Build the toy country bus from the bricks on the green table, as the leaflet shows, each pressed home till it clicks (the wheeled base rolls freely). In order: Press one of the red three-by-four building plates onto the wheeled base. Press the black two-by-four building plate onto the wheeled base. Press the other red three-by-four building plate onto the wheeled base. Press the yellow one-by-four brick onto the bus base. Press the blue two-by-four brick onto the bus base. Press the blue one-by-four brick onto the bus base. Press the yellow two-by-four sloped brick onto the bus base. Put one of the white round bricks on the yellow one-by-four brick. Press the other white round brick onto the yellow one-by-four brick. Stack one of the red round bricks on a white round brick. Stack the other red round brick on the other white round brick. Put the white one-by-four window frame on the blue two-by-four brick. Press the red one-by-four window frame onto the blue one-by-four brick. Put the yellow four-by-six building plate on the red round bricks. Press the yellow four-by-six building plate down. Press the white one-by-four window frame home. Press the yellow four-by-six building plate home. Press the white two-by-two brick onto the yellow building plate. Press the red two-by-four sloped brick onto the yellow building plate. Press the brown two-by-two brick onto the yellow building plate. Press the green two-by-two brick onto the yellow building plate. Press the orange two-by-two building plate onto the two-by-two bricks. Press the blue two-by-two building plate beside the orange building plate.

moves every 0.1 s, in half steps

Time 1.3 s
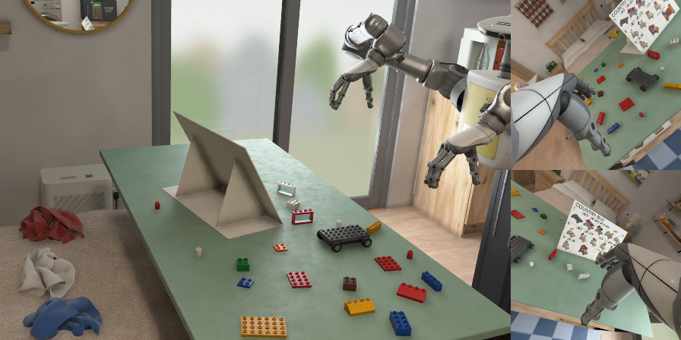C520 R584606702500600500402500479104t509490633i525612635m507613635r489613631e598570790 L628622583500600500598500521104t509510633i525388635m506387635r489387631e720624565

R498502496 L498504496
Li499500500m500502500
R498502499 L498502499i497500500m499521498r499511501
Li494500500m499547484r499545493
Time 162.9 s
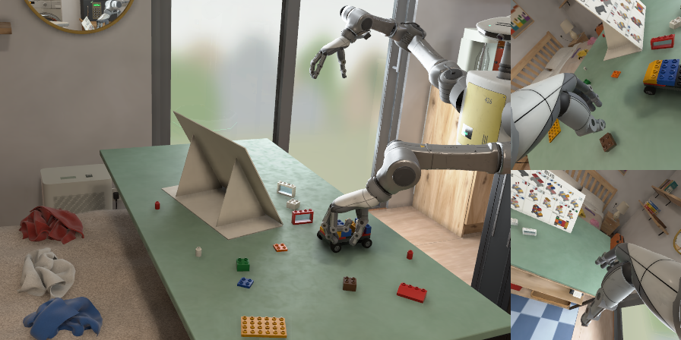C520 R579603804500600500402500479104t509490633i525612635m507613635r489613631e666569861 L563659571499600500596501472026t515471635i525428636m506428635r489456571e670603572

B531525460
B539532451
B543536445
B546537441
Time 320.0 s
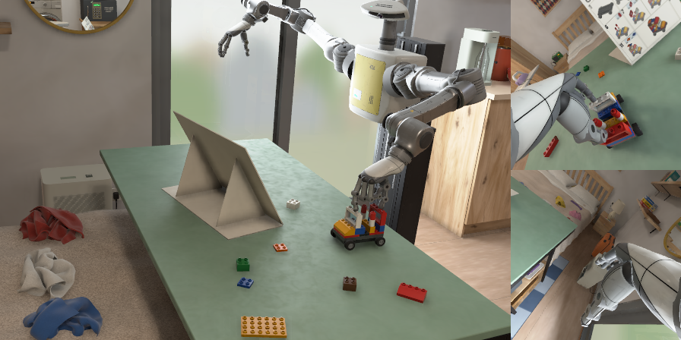C520 R486604905500600500407500463104t509490633i525612635m506613635r489613631e560572975 L588658622497600497591504542043t512489634i516408635m507453580r489457571e664588692

L495508494503500497500
L496498496503500500500
L497490497
L499482499i500503500
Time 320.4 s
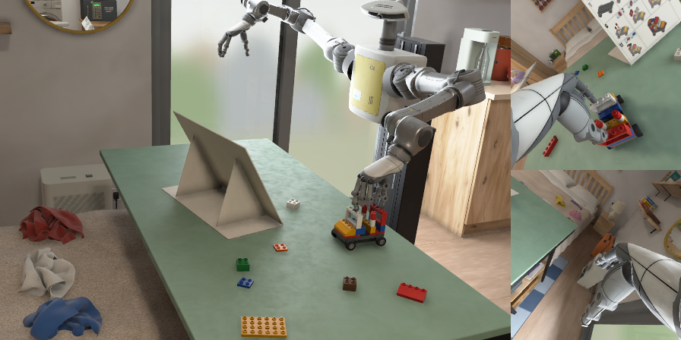C520 R486604904500600500407500463104t509490633i525612635m506613635r489613631e560572975 L588657622499600500591501542040t512489634i516412636m507453580r489457571e664587692

L499484499t500500499i500499500
Lt500502499i500496499
L496500498
Lt500502500
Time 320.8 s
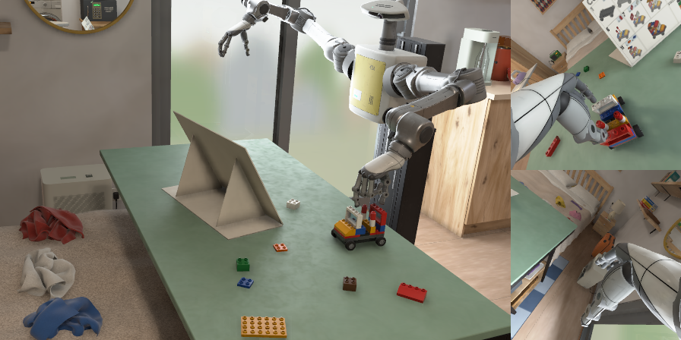C520 R486604904500600500407500463104t509490633i525612635m506613635r489613631e560572975 L588655622498600499591502542042t512489634i516409635m507453580r489457571e664587692

L497502497i500499500
hold
hold
L497500497t500502500i500498500
L497498497
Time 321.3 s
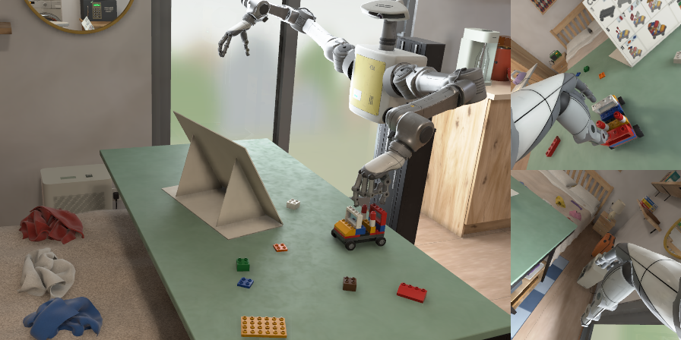C520 R486604904500600500407500463104t509490633i525612635m506613635r489613631e560572975 L588654622498600499591502542045t512491634i516407635m507453580r489457571e664586692

L496488498
L496476498
L496476498
hold
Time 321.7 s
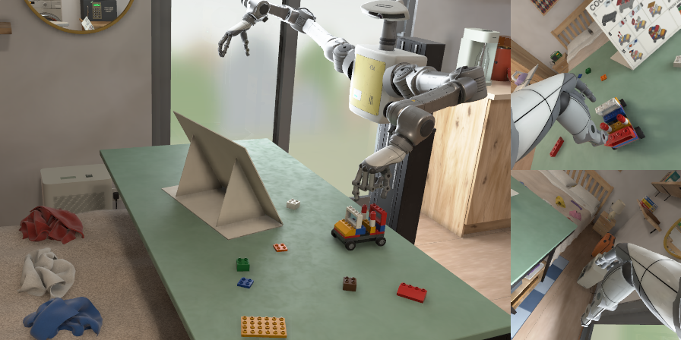C520 R486604904500600500407500463104t509490633i525612635m506613635r489613631e560572975 L588650622498600499591502542046t512492634i516407635m507453580r489457571e665585692

hold
L497504497
hold
Lt500501500i500498500
Lt499505501i500493501
Lt498511501i500488501
